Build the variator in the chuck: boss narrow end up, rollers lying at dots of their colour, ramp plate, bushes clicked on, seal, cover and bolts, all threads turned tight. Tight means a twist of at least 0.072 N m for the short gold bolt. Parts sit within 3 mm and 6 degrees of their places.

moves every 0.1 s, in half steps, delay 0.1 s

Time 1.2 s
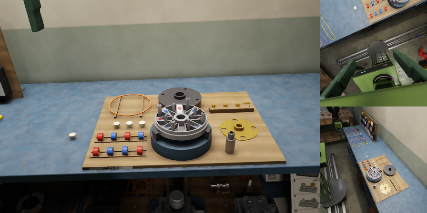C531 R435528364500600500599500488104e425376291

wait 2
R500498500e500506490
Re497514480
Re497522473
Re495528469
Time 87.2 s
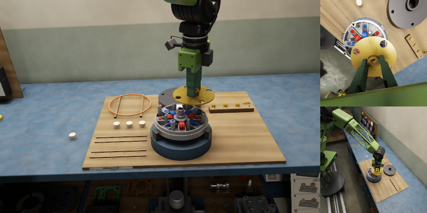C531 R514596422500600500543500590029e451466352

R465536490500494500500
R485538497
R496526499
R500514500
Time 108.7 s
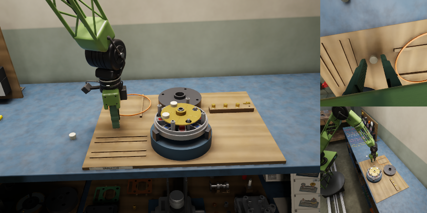C531 R458631441500600500489500599037e429474378

R500508500
hold
R500500500500500500469
hold
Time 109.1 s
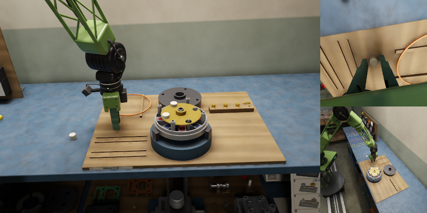C531 R458632441500600500489500599029e430475379

hold
hold
hold
hold
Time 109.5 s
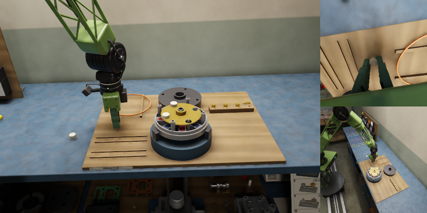C531 R458633441500600500489500599020e430475380

R500484500
R504466498
R521440488
R540426479
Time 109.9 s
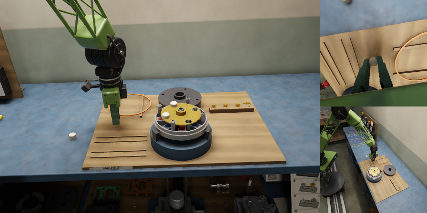C531 R459627441500600500489500599020e429473377

R558422468
R570428461
R581438455
R585444453
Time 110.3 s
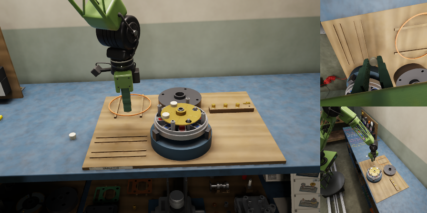C531 R472611433500600500489500599020e431466365

R588452452
R589458451
R592462450
R594468452
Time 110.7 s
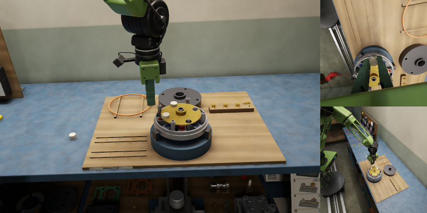C531 R491601423500600500489500599020e438462354

R592480450
R588492452
R567514462
R545532475
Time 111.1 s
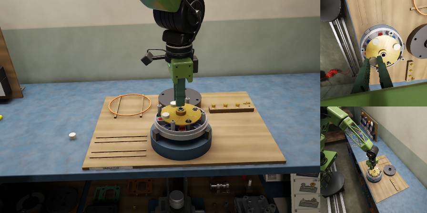C531 R510598413500600500489500599020e447462347

R521536491
R507530497
R500518500
hold
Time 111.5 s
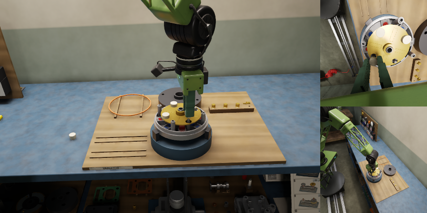C531 R514605410500600500489500599020e453465348

hold
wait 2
R500502500
R498506499
R498510499
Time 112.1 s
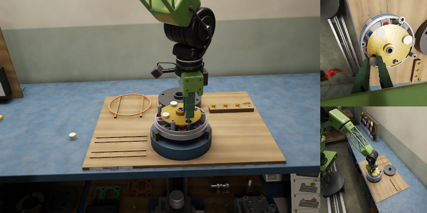C531 R514605410500600500489500599020e453466348

R500512500
R502510501
hold
hold
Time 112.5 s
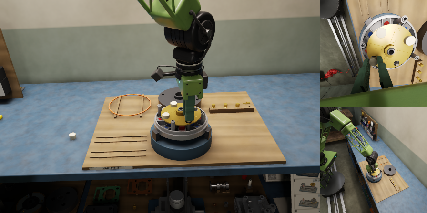C531 R514607410500600500489500599020e454466349

hold
R500508500
R500516500
R500520500
R500518500
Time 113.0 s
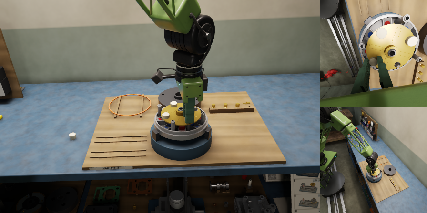C531 R514610410500600500489500599020e455467350

R500520500
R500524500
R500524500
hold
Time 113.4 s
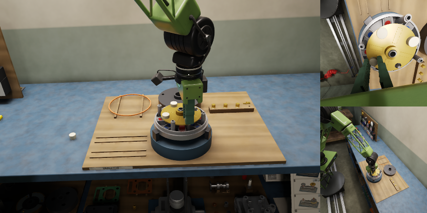C531 R514610410501600500489500599020e455467350

R500516500
R500508500
R500502500
R500496500
R500494500
hold
hold
R500500500
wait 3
R500500500500500500510
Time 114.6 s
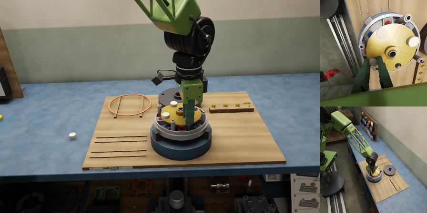C531 R514610410500600500489500599020e455467350

R500500500500500500509
hold
hold
R500494500
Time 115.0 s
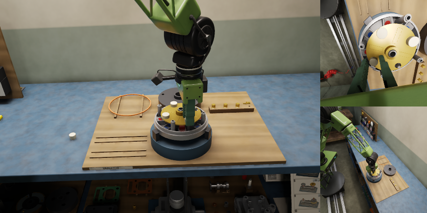C531 R514610410500600500489500599029e455467350

R498478499
R489466502500500500504
R465468507
R440478516500500500508
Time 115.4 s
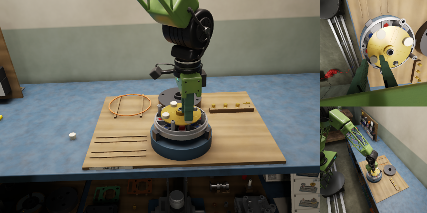C531 R512605411500600500489500599033e453466349

R414490520
R399500524
R395508526
R395512526
